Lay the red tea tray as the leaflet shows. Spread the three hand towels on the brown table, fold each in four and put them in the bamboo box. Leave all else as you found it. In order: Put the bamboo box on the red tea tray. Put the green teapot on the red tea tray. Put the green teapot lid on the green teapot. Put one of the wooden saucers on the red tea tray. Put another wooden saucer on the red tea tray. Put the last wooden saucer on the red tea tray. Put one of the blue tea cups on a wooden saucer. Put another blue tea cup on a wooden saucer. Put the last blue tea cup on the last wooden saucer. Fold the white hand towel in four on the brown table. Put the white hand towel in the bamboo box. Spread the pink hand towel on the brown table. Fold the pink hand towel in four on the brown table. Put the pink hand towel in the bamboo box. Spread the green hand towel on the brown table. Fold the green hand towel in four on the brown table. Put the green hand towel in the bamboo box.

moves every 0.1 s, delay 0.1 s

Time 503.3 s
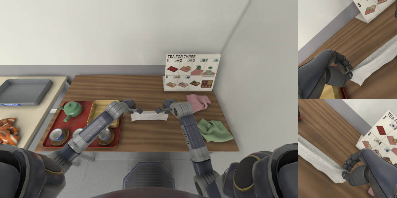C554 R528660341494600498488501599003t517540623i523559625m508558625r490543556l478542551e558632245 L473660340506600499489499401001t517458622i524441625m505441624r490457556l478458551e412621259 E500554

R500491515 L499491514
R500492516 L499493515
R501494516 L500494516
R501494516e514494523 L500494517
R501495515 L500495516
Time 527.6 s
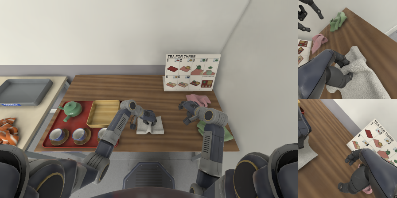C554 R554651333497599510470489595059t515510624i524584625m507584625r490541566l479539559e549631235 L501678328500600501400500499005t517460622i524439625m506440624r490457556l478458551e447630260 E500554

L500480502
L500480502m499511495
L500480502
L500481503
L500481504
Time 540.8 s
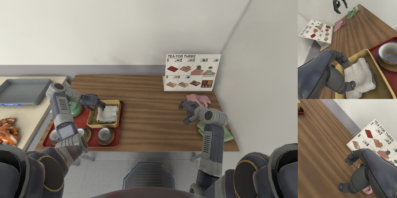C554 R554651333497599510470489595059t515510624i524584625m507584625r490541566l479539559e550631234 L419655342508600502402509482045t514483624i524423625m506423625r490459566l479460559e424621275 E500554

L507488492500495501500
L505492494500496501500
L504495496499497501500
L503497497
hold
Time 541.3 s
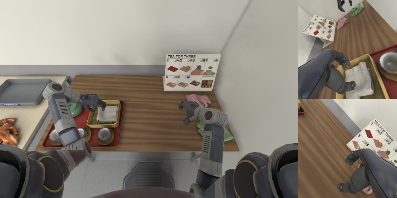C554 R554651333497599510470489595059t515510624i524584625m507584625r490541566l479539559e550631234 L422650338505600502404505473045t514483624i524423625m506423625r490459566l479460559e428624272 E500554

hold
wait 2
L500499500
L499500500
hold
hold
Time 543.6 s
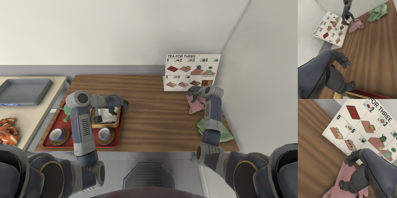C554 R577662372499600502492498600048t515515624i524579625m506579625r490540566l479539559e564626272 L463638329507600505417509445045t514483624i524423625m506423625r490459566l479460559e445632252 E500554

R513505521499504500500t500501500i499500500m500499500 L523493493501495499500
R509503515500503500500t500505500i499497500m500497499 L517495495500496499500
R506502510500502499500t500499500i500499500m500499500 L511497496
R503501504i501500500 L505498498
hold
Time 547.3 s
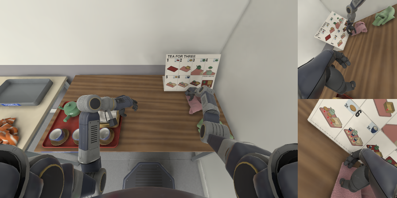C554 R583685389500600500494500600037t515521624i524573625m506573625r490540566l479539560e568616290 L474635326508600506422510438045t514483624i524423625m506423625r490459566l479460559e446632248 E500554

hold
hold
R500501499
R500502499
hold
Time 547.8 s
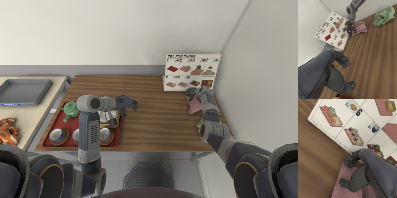C554 R583686389500600500494500600037t515521624i524573625m506572625r490540566l479539560e568615290 L474635326508600506422510438045t515483624i524423625m506423625r490459566l479460559e446632248 E500554

R499502498t500502500i500498500m500498500
Rt501510499i500496500m500496499r500500498l500500499
Rt502521495i499491498m500491497r500500497l501500497
Rt502528492i499487497m499487496
Ri499489497m499489497r500500497l501501497
R500501498t501509497i499493499r500500497l501500497
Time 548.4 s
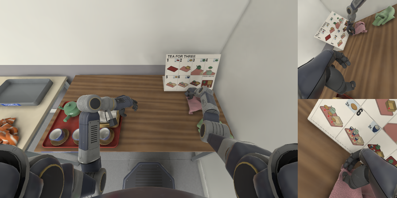C554 R583687389500600500494500600010t516539620i523564623m506564622r490540564l479539557e568615290 L474635326508600506422510438045t514483624i524423625m506423625r490459566l479460559e446632248 E500554

Rt500499501i500497500m500498501
R500501499t500496503i500499501m500500502r500500497l500500498
R500502499t500494503i500500501l500500498
Ri500500501r499500497l500500498
Rt500497501m501501501l500500499
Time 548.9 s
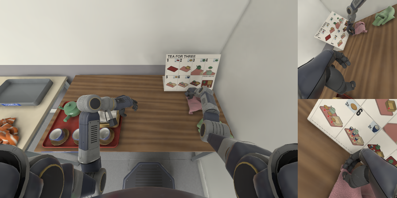C554 R583687389500600501494499600005t516539622i523560624m506559623r491540559l479539554e569615291 L474635326508600506422510438045t515483624i524423625m506423625r490459566l479460559e446632248 E500554

Rt499496502i501502501m501502502r500500501l500500501
R499503497t499492502i501504501m501505502r500501504l500500503
Rt499490502i501506501m500507502r500499504
Rr499501505l500500505
Rt500491501i500506501m500506501r500501504
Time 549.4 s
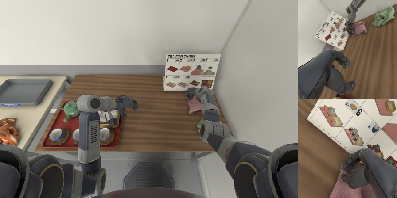C554 R583686389500600501495499600013t515534623i523562625m506561624r490540562l479539555e568615291 L474635326508600506422510438045t514483624i524423625m506423625r490459566l479460559e446632248 E500554

R500503498t500497501i500503501m500503501r500501503
Rt501504500i500499500m500499500r500500501
Rt501513497i500495499m500495499r500500498l501500498
Rt502520493i499491497m500491497r500500497
Rt502521492i498490497m499490497r500500497l501500497
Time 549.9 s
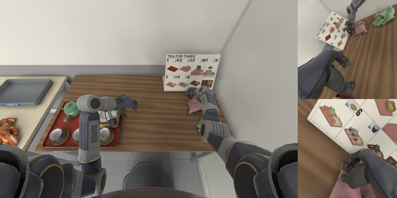C554 R583686389500600501495499600014t515534623i524563625m506563624r490541565l479539559e569615291 L474635326508600506422510438045t515483624i524423625m506423625r490459566l479460559e446632248 E500554

Rt502516493i499491497m499492497r500500497
R499502497t502515494m499493497r500500497l500500498
Ri499491497m500493497r500500497l500500498
Rt502516493i498490497m500492497r500500497l500501498
R499503497m500491497l500501498
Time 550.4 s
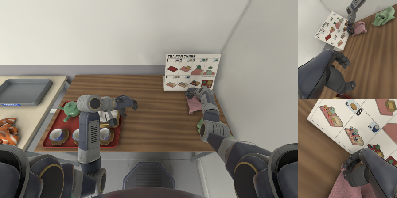C554 R583687389500600501495499600000t516544620i523559624m506558623r490540560l479540554e568615291 L474635326508600506422510438045t514483624i524423625m506423625r490459566l479460559e446632248 E500554

Rr500501497l500501498
R500504497t502515494i499490497l500501498
hold
Rt503517492i499489496m500491496r499501499l500501499
R499504497t503518492i498488496m500490496
Rr500502499
R499503497
Rt502519491i498488496m499489495
hold
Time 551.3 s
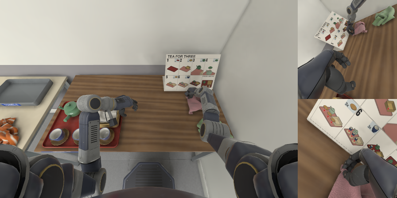C554 R583686389500600501495499600000t516544622i524558625m506556624r490543556l478542551e568615291 L474635326508600506422510438045t514483624i524423625m506423625r490459566l479460559e446632248 E500554

hold
Rt503520491
Ri497488495
R499504497
hold
Ri498487495
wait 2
R499498496
R498492495m499488494
R497483495
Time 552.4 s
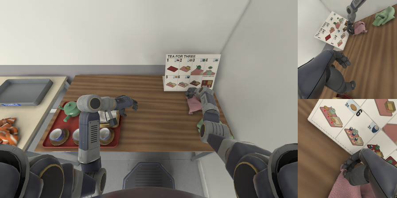C554 R583686388500600500494500600000t516544622i524557625m506556624r490543556l478542551e568615290 L474635326508600506422510438045t514483624i524423625m506423625r490459566l479460559e446632248 E500554

R497474495
R495470494
R493469493501499501500m501489495
R489469492502499501500
R487470490503498501500t502520490
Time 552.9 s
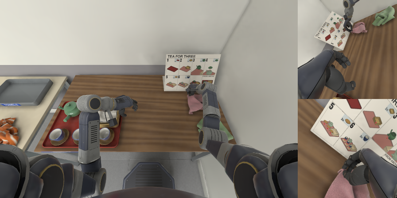C554 R580672386499600502494498600000t516544622i524557625m506555624r490543556l478542551e567620284 L474635326508600506422510438045t514483624i524423625m506423625r490459566l479460559e446632248 E500554

R486471490504498500500t502521490
R486471489504498500500
R484471489504497501500
R484471490504497501500i497487495
R485472490503498501500
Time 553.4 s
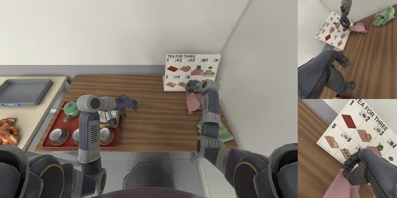C554 R572656381499600509490490599000t517544622i524557625m507555624r490543556l478542551e564624277 L474635326508600506422510438045t514483624i524423625m506423625r490459566l479460559e446632248 E500554

R485472490503498500500
R485472489504497500500
R485471489504497501500
R484472488504498501500
R483473488504498501500
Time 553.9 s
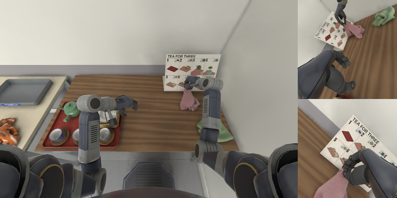C554 R565642376497599516486484598000t517544622i524557625m507555624r490543556l478542551e562626273 L474635326508600506422510438045t515483624i524423625m506423625r490459566l479460559e446632248 E500554

R481474489504497501500
R481475489504497501500
R480476487504497501500
R480476487505497501500
R479476487505497502500
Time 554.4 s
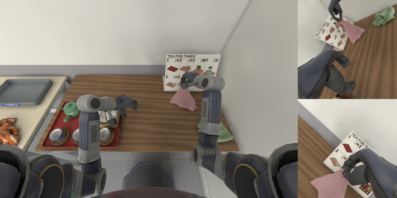C554 R554627370495597524481475595000t517544622i524557625m507555624r490543556l478542551e560628270 L474635326508600506422510438045t514483624i524423625m506423625r490459566l479460559e446632248 E500554

R479476487504497502500
R479476487504497501500
R480476488504497501500
R480476488504497501500
R479476487505497501500
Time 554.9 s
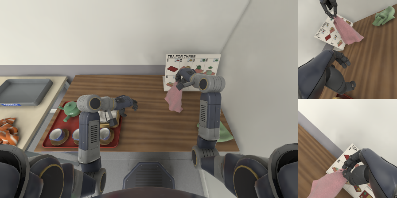C554 R544615364491595531477468592000t517544622i524557625m507555624r490543556l478542551e559628269 L474635326508600506422510438045t514483624i524423625m506423625r490459566l479460559e446632248 E500554

R479476487505497501500
R480477487504497501500
R483480489504498501500
R486484491503498501500
R489488493502498501500
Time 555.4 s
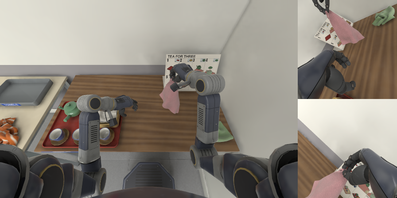C554 R532602358488591539473459587000t517544622i524558625m507555624r490543556l478542551e557628270 L474635326508600506422510438045t514483624i524423625m506423625r490459566l479460559e446632248 E500554

R493491495
R497495497501500501500
hold
hold
hold
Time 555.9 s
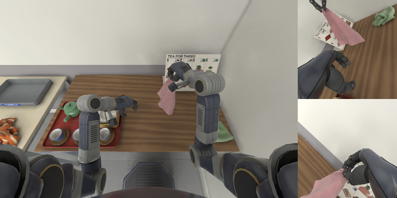C554 R530599357486590541473457586000t517544622i524558625m507555624r490543556l478542551e557627271 L474635326508600506422510438045t515483624i524423625m506423625r490459566l479460559e446632248 E500554

hold
hold
hold
hold
hold
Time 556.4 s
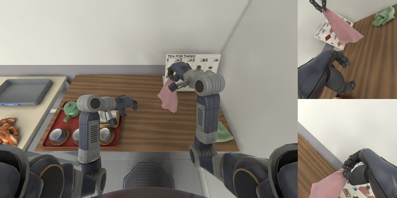C554 R530599357486590541473457586000t517544622i524558625m507555624r490543556l478542551e557627271 L474635326508600506422510438045t514483624i524423625m506423625r490459566l479460559e446632248 E500554

hold
hold
hold
hold
hold
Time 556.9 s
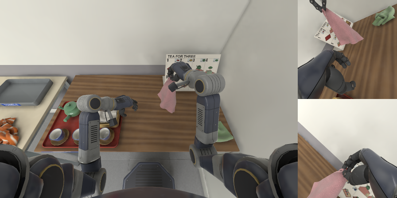C554 R530599357486590541473457586000t517544622i524558625m507555624r490543556l478542551e557627271 L474635326508600506422510438045t514483624i524423625m506423625r490459566l479460559e446632248 E500554

hold
hold
hold
hold
hold
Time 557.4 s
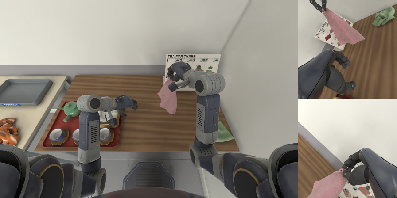C554 R530599357486590541473457586000t517544622i524558625m507555624r490543556l478542551e557627271 L474635326508600506422510438045t515483624i524423625m506423625r490459566l479460559e446632248 E500554

hold
hold
hold
hold
hold
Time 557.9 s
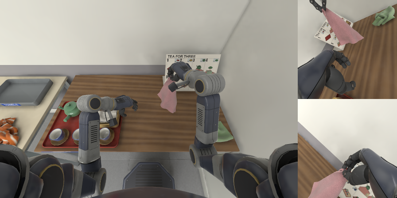C554 R530599357486590541473457586000t517544622i524558625m507555624r490543556l478542551e557627271 L474635326508600506422510438045t514483624i524423625m506423625r490459566l479460559e446632248 E500554

hold
hold
hold
hold
hold
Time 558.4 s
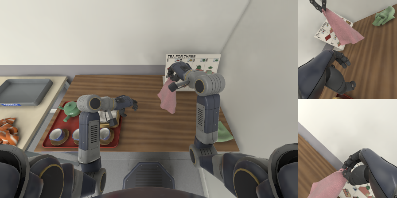C554 R530599357486590541473457586000t517544622i524558625m507555624r490543556l478542551e557627271 L474635326508600506422510438045t514483624i524423625m506423625r490459566l479460559e446632248 E500554

hold
hold
hold
hold
hold
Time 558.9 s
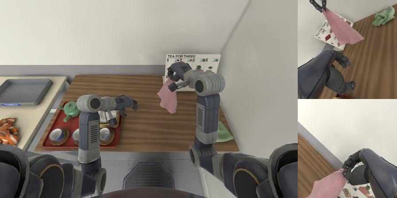C554 R530599357486590541473457586000t517544622i524558625m507555624r490543556l478542551e557627271 L474635326508600506422510438045t514483624i524423625m506423625r490459566l479460559e446632248 E500554

R500499498500498499500 L501499499500498499500
R500499497500497500500 L501500500499497497500i500499500m500499500
R501499496500496500500 L502500500497496495500
R501499495500494500500 L503500501496495494500t500501500m500499500
R501499494500493500500 L504500502496494494500
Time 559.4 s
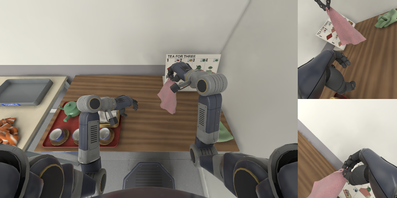C554 R530599356485591540468457585000t517544622i524558625m507555624r490543556l478542551e557627271 L475635327513599504426512434046t515484624i524423625m506423625r490459566l479460559e447632248 E500554

R501499494500492500500 L505500502496494493500i500499500m500499500
R501500494500492500500 L505500502496494492500
R502499494500492500500 L504500502496493492500t501501500i500499500m500499500
R501499494500492500500 L504500502496493492500
R501499494500493500500 L505500501496493492500t500502500i500499500m500499500
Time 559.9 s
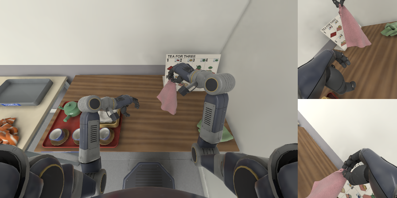C554 R530599353479590537456457579000t517544622i524558625m507555624r490543556l478542551e559627271 L478635328526597498437516424048t515484624i524422625m506421625r490459566l479460559e447632247 E500554

R501499493500492500500 L504500501495493492500t500501500
R502499494500492500500 L504500501495493492500t500501500i500499500m500499500
R502500494500492501500 L504500502496493492500
R501500494500492501500m498489494 L505500502496494493500t500501500i500499500m500499500
R501499494500492500500 L505500502496494493500
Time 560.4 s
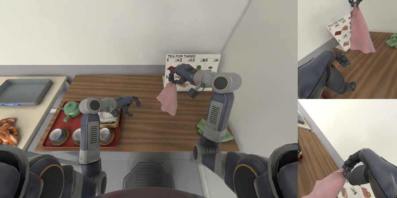C554 R531599350473590534445457572000t517544622i524558625m507555624r490543556l478542551e560627272 L481635329541591495450517415050t515486624i524421625m507420625r490459566l479460559e447632245 E500554

R501499494500492500500 L505501501496493492500t500501500i500499500m500499500
R501499494500492500500 L504501501496493492500t500501500i500499500
R501499494500493500500 L504500501495493492500t500501500i500499500m500499500
R501499494500493500500 L504500502495493492500t500501500i500499500
R501499493500492500500 L504501502496493492500t500502500i500499500m500499500
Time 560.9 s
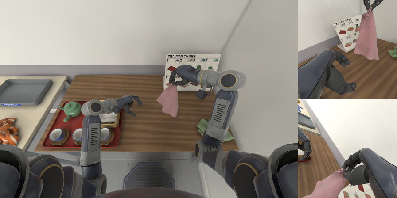C554 R531599347469590530436457563000t517545622i524558625m505555624r490543556l478542551e562626273 L484635331554584493463516408052t515487624i524419625m507419625r490459566l479460559e448632242 E500554

R501499494500492500500 L505501501496494492500t500501500
R501499494500492500500 L505500501496494492500t500501500i500499500m500499500
R501499494500492500500 L504500501496493493500
R501499494500492500500 L504500501495493493500t500501500i500498500m500499500
R500499494500492500500 L505500501495493492500i500499500
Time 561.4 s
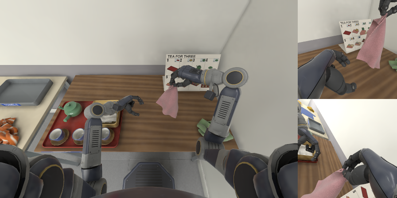C554 R531599345465590525428457554000t517545622i524558625m505554624r490543556l478542551e564625275 L487635332566575494476513404054t515488624i524418625m507418625r490459566l479460559e449632239 E500554

R500499494500492500500 L505501501496493492500t500501500i500499500m500499500
R501499494500492500500 L504501501496493492500t500501500
R501499494499492500500 L504501501496493492500t500502500i500499500m500499500
R501499494499492500500 L505500501496494492500t500501500
R501499494500493500500 L505500501496494493500t500501500i500499500m500499500
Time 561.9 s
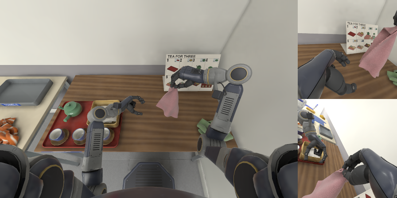C554 R532599341461590518420457541000t517545622i524558625m505554624r490543556l478542551e565624278 L490636334578563497492506401058t515490624i524417625m507417625r490459566l479460559e450631236 E500554

R500499495500494500500 L504501500496494494500
R500500495500494500500 L503501500497495494500
R500500496500496500500 L503500500498497496500
R500499497500497500500 L502500499498498497500
hold
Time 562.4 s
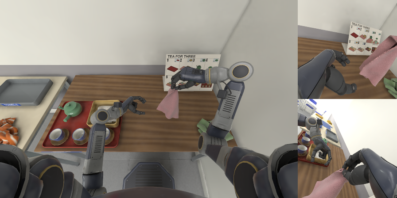C554 R532599339460590515416457533000t517545622i524558625m505554624r490543556l478542551e566623280 L493636334584555501500501400059t515490624i524416625m507416625r490459566l479460559e450631233 E500554

hold
hold
hold
hold
hold
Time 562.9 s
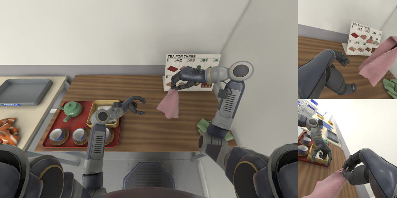C554 R532599339460590514416457532000t517545622i524558625m505554624r490543556l478542551e566622280 L493636334584554501501500400059t515490624i524416625m507416625r490459566l479460559e450631232 E500554

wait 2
L502500500
L505501501t500498500i500501500m500501500
L509503501t500499500
L511503502
L513504502t501494499i500504500m500503499r500500499
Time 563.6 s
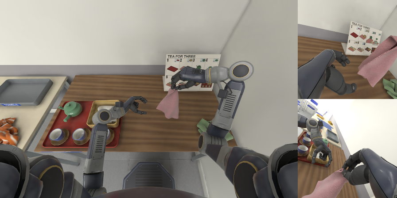C554 R532599339460590514416457532000t517545622i524558625m505554624r490543556l478542551e566622280 L495637335584554501501500400057t515489624i524417625m507417625r490459566l479460559e450631233 E500554

L514504502t500497500i500503500m500503500
L515505503t500492500i500504500m500504500
L515504503t500499500
L515505502t500494500i500504500m500503500
L514505502t500501500i500502500
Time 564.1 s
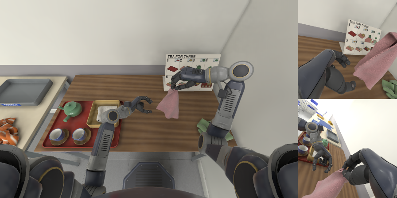C554 R532599339460590514416457532000t517545622i524558625m505554624r490543556l478542551e566622280 L502639337584554501501500400047t515483624i524421625m507421625r490459566l479460559e448631235 E500554

L514505501t500496500i500502500m500502500
L515506501501500500500t500501500i500500501m499500500
L515506501i500501500m500501500
L514506500t500501500
L512505499
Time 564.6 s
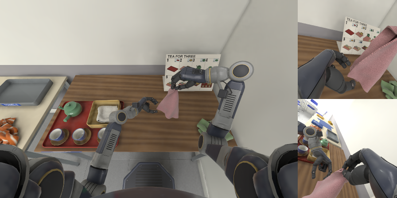C554 R532599339460590514416457532000t517545622i524558625m505554624r490543556l478542551e566622280 L511643338584554501501501400043t515482624i524423626m506423625r490459566l479460559e447632237 E500554

L509504499
L507502499m500501500
L505502499
hold
hold
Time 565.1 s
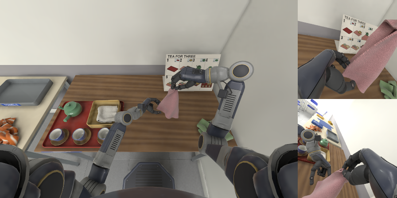C554 R532599339460590514416457532000t517545622i524558625m505554624r490543556l478542551e566622280 L516645338584554501501501400042t515482624i524424625m506425625r490459566l479460559e447632239 E500554

hold
Lt500499500
Lt500492499i500504500m500504499
Lt500497500i500503500m500503500
Lt500494500i500503500m500503500
Lt501485497i499508499m500508499r500500497l500500498
Lt500496500i500502500m500502500r500501500l500501500
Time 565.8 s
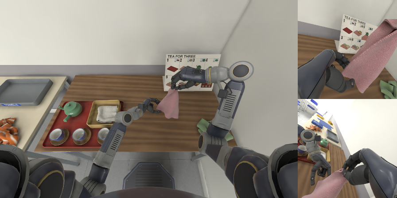C554 R532599339460590514416457532000t517545622i524558625m505554624r490543556l478542551e566622280 L516645339584554501501501400033t515476624i524428625m506428625r490459566l479460559e447632239 E500554

Lt501491498i500506499m500505499r500500498l500500498
Lt500504501i500499500m500500501r500500502l500500501
Lt500495499i500504499m500504499r500499500l500500499
Lt499505502i500500501m500500501r500500502l500500502
Lt500494499i500503500m500503499r499500500l501500500
Lt500503501i500500501m500501501r500500501l500500501
Lt500496499i500502500m500502500
